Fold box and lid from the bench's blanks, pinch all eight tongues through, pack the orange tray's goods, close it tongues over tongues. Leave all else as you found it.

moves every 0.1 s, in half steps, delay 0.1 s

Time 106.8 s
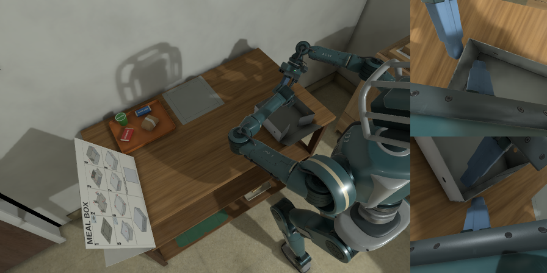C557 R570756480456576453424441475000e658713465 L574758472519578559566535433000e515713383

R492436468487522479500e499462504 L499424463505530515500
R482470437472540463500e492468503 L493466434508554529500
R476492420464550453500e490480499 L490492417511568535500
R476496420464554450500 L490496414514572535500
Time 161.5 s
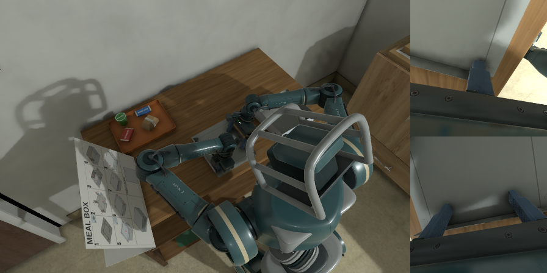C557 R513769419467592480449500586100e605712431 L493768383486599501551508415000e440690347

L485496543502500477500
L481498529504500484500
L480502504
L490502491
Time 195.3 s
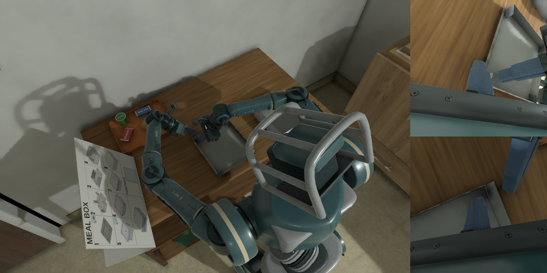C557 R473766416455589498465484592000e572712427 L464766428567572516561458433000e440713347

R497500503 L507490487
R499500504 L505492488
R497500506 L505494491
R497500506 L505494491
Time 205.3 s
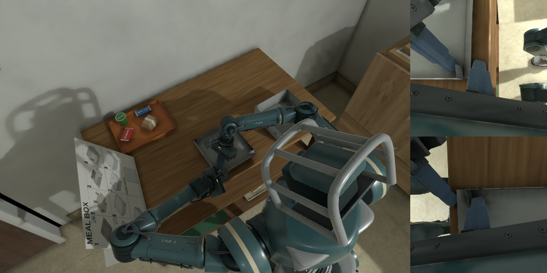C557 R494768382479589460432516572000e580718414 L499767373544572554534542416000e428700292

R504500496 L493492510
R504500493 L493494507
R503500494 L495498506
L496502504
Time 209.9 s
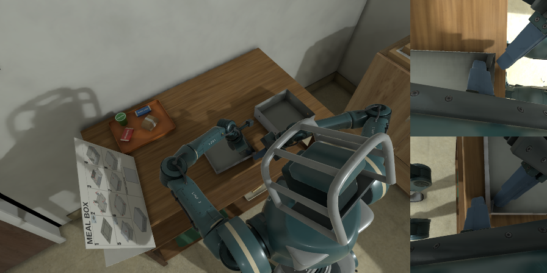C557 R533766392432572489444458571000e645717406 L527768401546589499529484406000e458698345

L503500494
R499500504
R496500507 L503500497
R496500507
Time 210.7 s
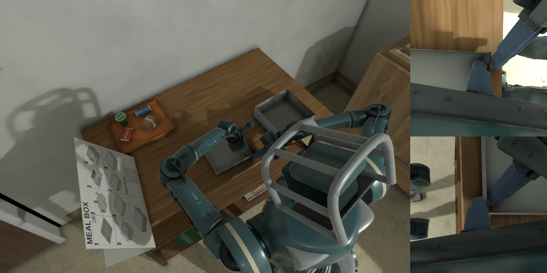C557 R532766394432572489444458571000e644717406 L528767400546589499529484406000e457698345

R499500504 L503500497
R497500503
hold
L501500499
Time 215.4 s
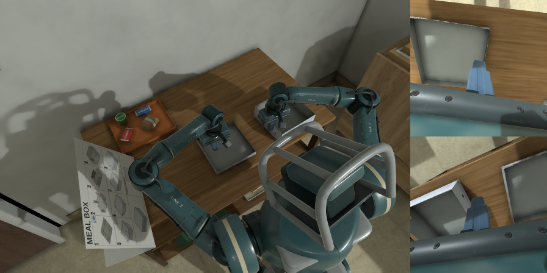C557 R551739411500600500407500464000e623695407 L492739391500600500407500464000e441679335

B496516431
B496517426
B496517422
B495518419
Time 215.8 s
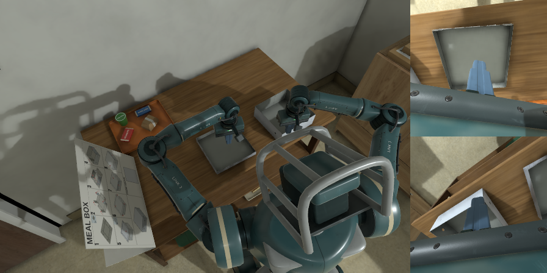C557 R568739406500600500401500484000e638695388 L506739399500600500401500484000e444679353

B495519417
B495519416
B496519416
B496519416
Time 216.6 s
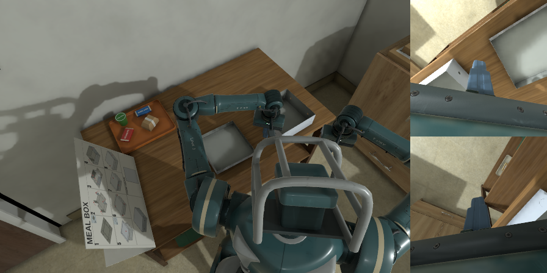C557 R603738381500600500405500532000e656695332 L545738404500600500405500532000e469679393

B496515432
B496514438
B497513445
B497511451
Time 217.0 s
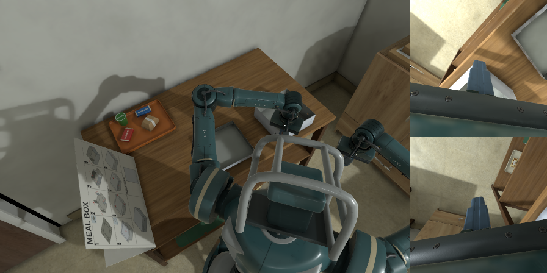C557 R613739367500600500413500550000e655695308 L560739401500600500413500550000e484679405

B497509459
B498507467
B498506475
B499504483
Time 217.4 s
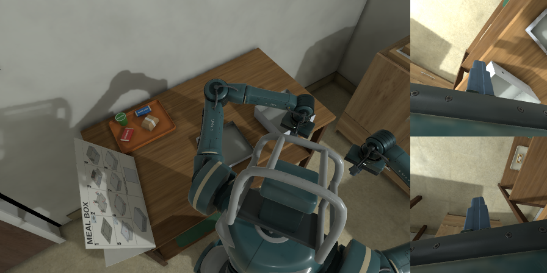C557 R617738358500600500420500560000e652695293 L569738397500600500420500560000e495679411

hold
hold
hold
hold
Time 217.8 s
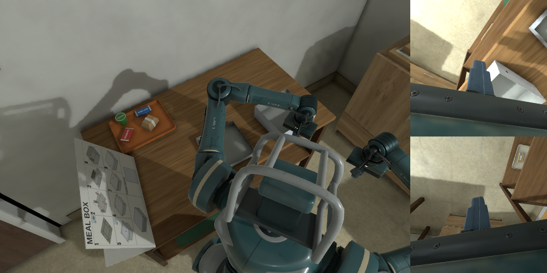C557 R618739356500600500421500561000e651695290 L571739397500600500421500561000e497679412

L448502521503490501540
L396504542504480503540
L370506552505476502540
L373506550505476502540
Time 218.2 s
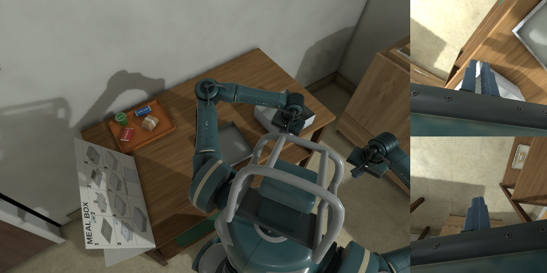C557 R618739357500600500421500561000e651695290 L557739402499600502416499554015e487680413

L375506550504476503540e374520479
L374506552504476503540e378524468
L373506550505476502540e382532459
L373506550505476502540e387540450
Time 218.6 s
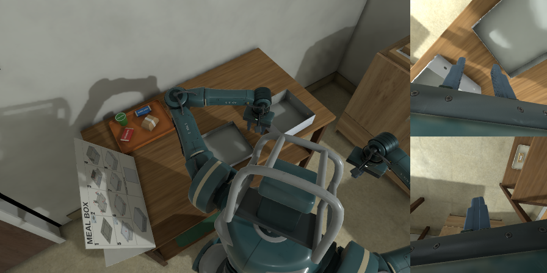C557 R618739356500600500421500561000e651695290 L530740413498600505408496538051e460685409

L374506552505476502540e397542443
L374506552505478502532
L374506552505478502500
L374506552505476502500
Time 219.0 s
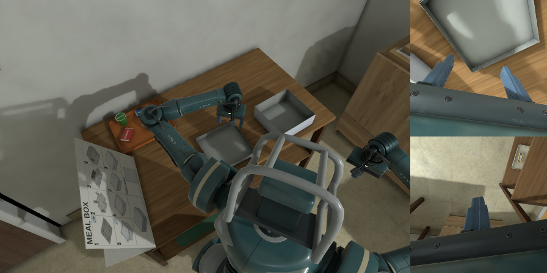C557 R618739356500600500421500561000e651695290 L503742424496600508403495522087e437694397

L374506552507476501500
L374506552507476501500
L372506553507476501500
L373506555507476501500
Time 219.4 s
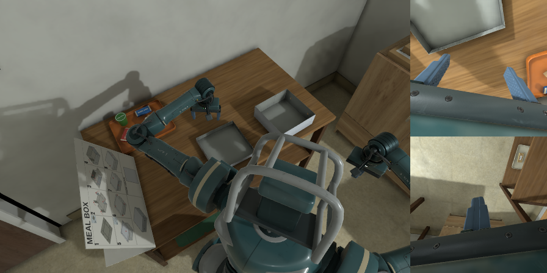C557 R618739356500600500421500561000e651695290 L477743435494599512400494504096e424703383

L373506555507476501500e478526460
L373506555507476501500e485524469
L373506555507476501500e490514478
L373506555509476500500e494506487
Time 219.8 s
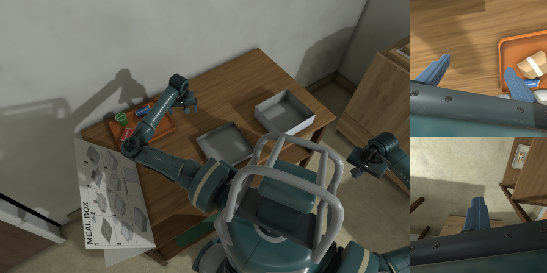C557 R618739356500600500421500561000e651695290 L450744445492599515401494486096e419709375

L373506555509476500500e498502496
L372506553508476498500e503498505
L373504555508476498500e508492516
L374502557509478500500e514486524
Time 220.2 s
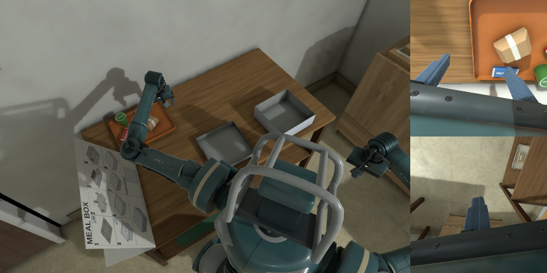C557 R618738356500600500421500561000e651695290 L423746456491598519405497469096e419709374

L380502551509478500500
L389502550509480500500
L420510537507486501500
L462520518
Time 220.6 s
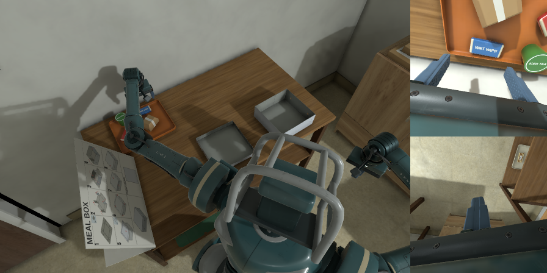C557 R618739356500600500421500561000e651695290 L399747466489597522411500455096e423705381

L489520505503498501500
hold
hold
hold
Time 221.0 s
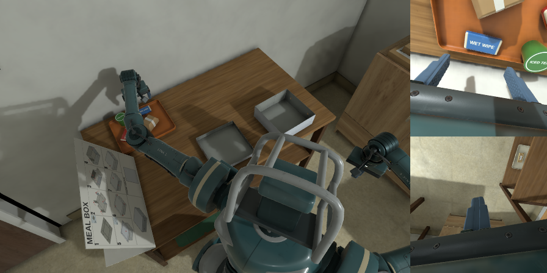C557 R618739356500600500421500561000e651695290 L396750467488597523411500454096e424703383

hold
L500508500
L500544496
L499578489
L497578490e494514487
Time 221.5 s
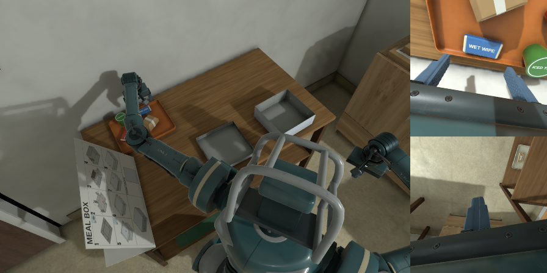C557 R618739356500600500421500561000e651695290 L396756466488597523411500454096e423704382

L498558496e500510500
L500534500
L500518500
L499508498
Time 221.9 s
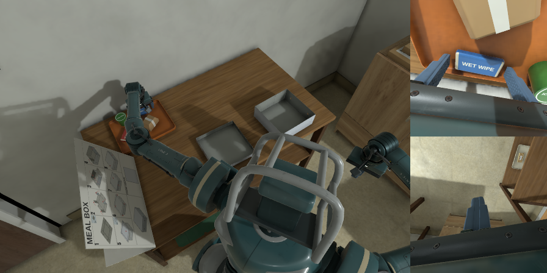C557 R618739356500600500421500561000e651695290 L396767465488597523411500454096e423706381

hold
hold
L500500500500498500475
hold
hold
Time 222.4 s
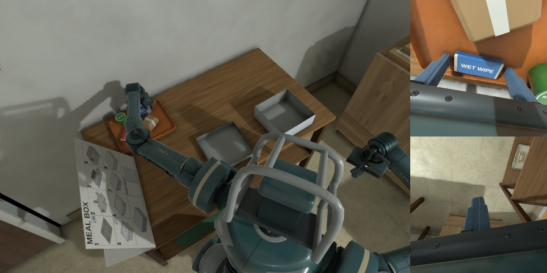C557 R618739356500600500421500561000e651695290 L396768465488597523412500453095e423706381

hold
hold
hold
L501496502
L501486502500502500490
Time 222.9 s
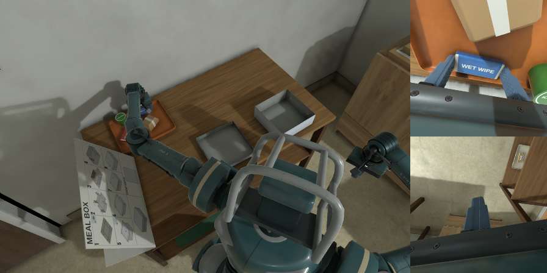C557 R618739356500600500421500561000e651695290 L396768465488597523412500453079e423706381

L500470500
L499444498
L502420499
L502408499
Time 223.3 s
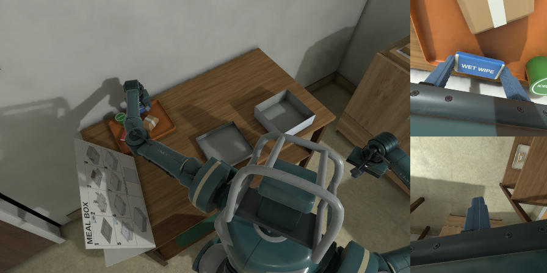C557 R618739356500600500421500561000e651695290 L396761465488597523411500454079e422705381

L500414500
L500446500
hold
hold
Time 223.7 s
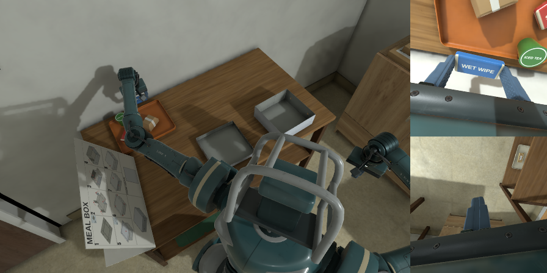C557 R618739356500600500421500561000e651695290 L396745465488597523411500454079e423703382

hold
L552498497
L604496494500498500500e488516479
L626496490e491518486
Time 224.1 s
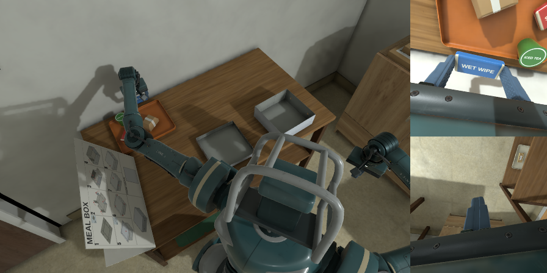C557 R618738357500600500421500561000e651695290 L400744465488597523411500453079e422704381

L628498489497498499500
L626498490
L627496492
L629496491499498498500
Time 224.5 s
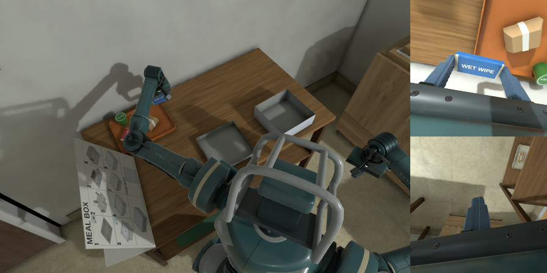C557 R618739356500600500421500561000e651695290 L426744464487597523412499452079e422706379

L626498490
L626498490500498500500
L627496492
L625496492500498500500
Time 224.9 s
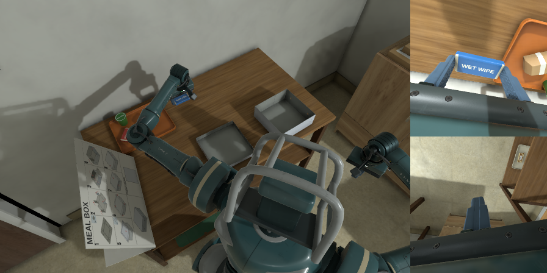C557 R618739356500600500421500561000e651695290 L453743462487597523413500451079e425702385

L624498491
L624500491500498500500e556468551
L625502492e563460552
L624502493500498500500e573466554
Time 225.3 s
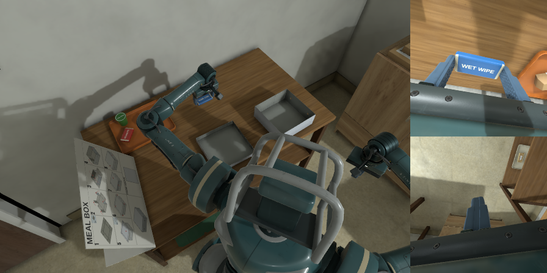C557 R618738356500600500421500561000e651695290 L480743460486596522414500450079e435696396

L623506492e577472549
L624508491
L625506492502498499500
L625504492
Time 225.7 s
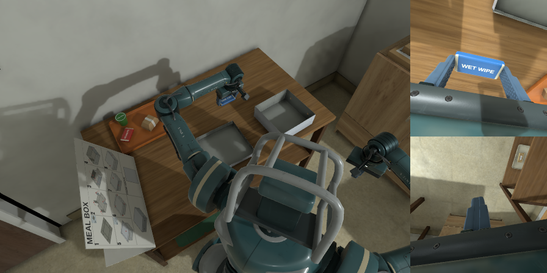C557 R618739356500600500421500561000e651695290 L507744459486597522414499449079e452689406

L625504492
L625506492
L625506492500498500500e614490516
L625506492e619492507
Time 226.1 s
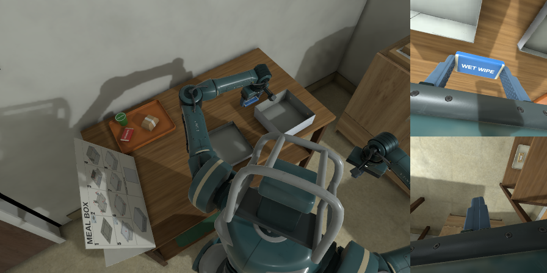C557 R618739356500600500421500561000e651695290 L534745457486597522415500448079e474687413

L617504494
L573502495501500497500
L526500498
hold
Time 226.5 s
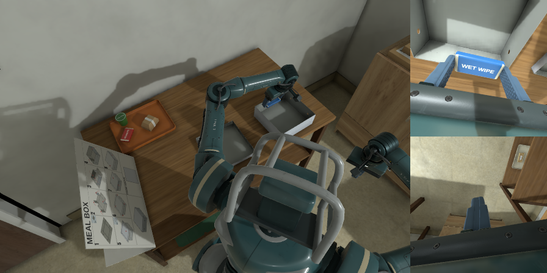C557 R618739356500600500421500561000e651695290 L557746456486597521415499447079e496686414

hold
hold
hold
L500532500
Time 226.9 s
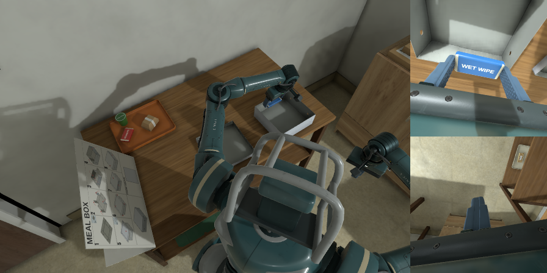C557 R618739356500600500421500561000e651695290 L557746456487597522415500447079e496686414

L501566502
L503584501
L503578501
L502564499
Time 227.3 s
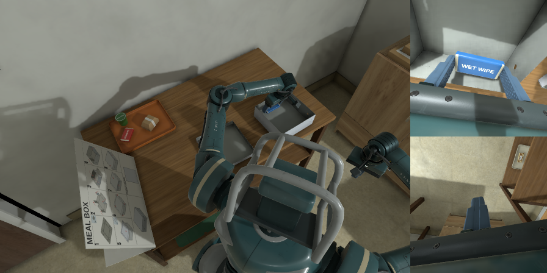C557 R618739356500600500421500561000e651695290 L557759456486597522415500447079e497691415

L500548500
L500530500
L500518500
hold
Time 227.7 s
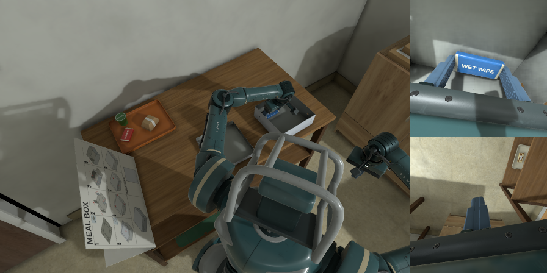C557 R618739356500600500421500561000e651695290 L557769456487597522415500447079e498697415

L500502500500500500510
L498502501501500502508
hold
hold
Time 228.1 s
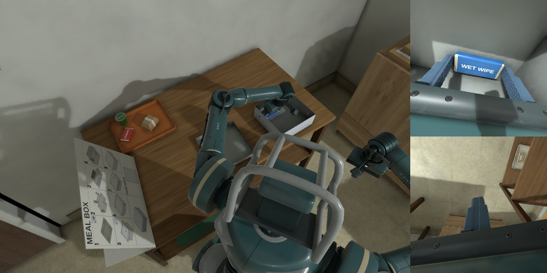C557 R618739356500600500421500561000e651695290 L557769456486596522415500447087e498697415

L500494500
L500470500
L499444498
L499428498
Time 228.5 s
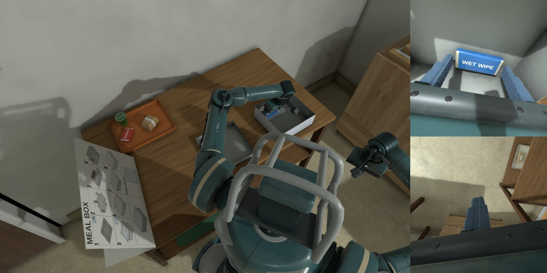C557 R618739357500600500421500561000e651695290 L557765456486596522415500447087e498696415

L500426500
L502428499
L500434500
L500458500
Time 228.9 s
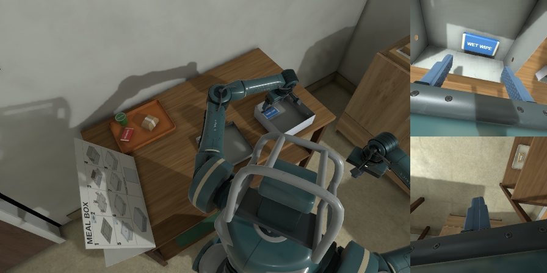C557 R618739356500600500421500561000e651695290 L557750456486596522415500447087e496689414

hold
hold
hold
L446498499498498501487
L390496498498496501500e392490501
